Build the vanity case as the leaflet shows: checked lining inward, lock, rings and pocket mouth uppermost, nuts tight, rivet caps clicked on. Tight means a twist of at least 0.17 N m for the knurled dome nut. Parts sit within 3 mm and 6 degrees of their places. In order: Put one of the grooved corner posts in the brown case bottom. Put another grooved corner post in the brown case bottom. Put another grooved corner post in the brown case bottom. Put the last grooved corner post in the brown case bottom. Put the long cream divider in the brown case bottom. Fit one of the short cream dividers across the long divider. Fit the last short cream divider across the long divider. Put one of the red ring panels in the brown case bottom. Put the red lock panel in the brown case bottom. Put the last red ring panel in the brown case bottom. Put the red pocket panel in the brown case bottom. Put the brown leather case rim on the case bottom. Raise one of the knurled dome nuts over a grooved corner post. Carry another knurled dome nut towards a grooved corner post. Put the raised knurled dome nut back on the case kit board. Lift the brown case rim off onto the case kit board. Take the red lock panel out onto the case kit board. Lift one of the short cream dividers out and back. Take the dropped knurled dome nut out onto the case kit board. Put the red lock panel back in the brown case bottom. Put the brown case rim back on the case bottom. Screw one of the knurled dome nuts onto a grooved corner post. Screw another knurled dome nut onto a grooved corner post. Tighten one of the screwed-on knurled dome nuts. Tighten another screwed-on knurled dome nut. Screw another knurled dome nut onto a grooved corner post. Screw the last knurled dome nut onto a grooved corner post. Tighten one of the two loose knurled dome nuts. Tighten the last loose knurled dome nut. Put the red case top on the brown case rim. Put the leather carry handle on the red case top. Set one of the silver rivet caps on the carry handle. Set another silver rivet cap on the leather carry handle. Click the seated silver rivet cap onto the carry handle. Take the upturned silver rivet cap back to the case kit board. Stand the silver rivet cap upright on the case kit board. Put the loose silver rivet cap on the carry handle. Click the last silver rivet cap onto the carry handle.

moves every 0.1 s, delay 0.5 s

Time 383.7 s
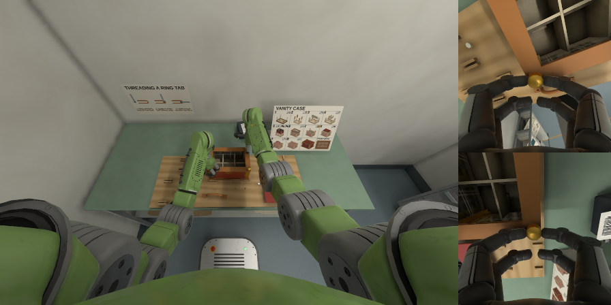C556 R527684382507600500503500600019t519482631i518517631m482512629r482488629e534618305 L466685343497600493592500460018t519518631i518483630m482490629r482511629e452633272 E500556

R495498505500446500500t500497500m500508501r500493501 L508498503501445500500t500504500i500496500m500492501r500508501
R494498503500446500500t500499500i500502499r500494501 L507498504500444500500t500501500i500498500m500493501r500507501
R493498502500446500500r500497501 L506498505500444500500m500496501
R492499501501446500500m500502501r500498501 L505499505500444500500
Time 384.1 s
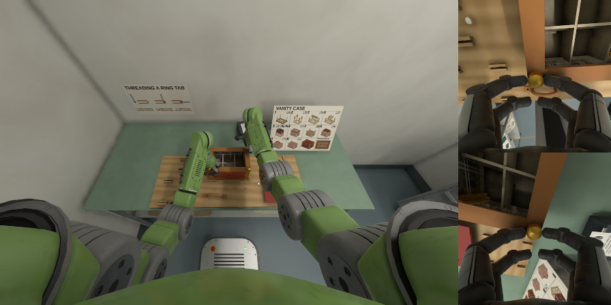C556 R526684384506600503454500589024t519480631i518519631m482514629r482486629e534617306 L468684343501600493599500512023t519520631i518481631m482487629r482513629e452634273 E500556

R492499499500446500500t500501500 L503500506500444500500
R492499497500446500500 L501500507500445500500t500499500
R492499496500446501500 L500499508501445500500
R493500494500446500500 L498499507501444500500
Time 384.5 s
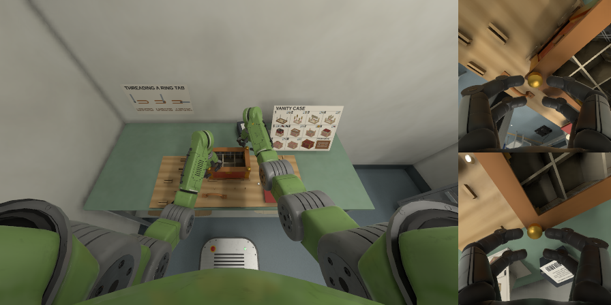C556 R524683386503600506408500538030t519477631i518523630m482521630r482479630e534616306 L471684344505600495567501574030t519524631i518477631m482480630r482521630e452636273 E500556

R495499493500446500500 L497499506500444500500
R496499492500446500500 L495499506500445500500
R497499491500446500500 L494499505500444500500
R498499490500446500500 L493499503500444500500
